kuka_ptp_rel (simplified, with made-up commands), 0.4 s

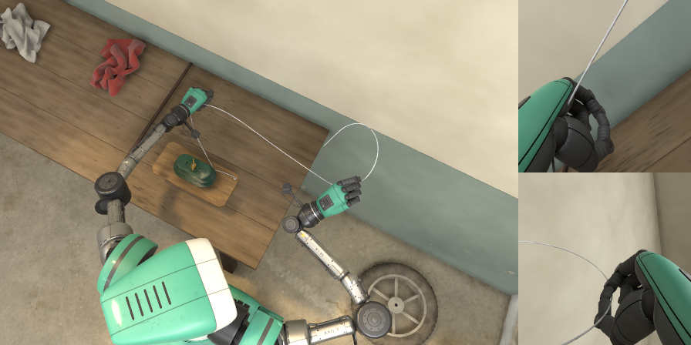R joints 108 55 -98 126 -19 -106 86, 548 -257 464, 80 -57 -21, 17 -13 98, 0, tips 17 40 106, 19 50 107, 6 45 63, -10 43 56, -22 42 51. L joints 61 46 -64 53 137 -7 -68, 741 369 76, 58 -10 -81, -79 15 -59, 0, tips 17 -43 107, 20 -51 108, 7 -45 63, -10 -43 56, -22 -42 51. Torso joints 259. Base. Camera -5 -186 1776, 32 14 -94, 47 -88 3

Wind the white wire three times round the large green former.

R: PTP_REL {A1 -0.58, A2 -0.30, A3 -0.05, A4 0.52, A5 -0.57, A6 -0.90, A7 -0.04}
L: PTP_REL {A1 -3.38, A2 14.94, A3 -7.24, A4 14.98, A5 0.03, A6 4.76, A7 8.89}
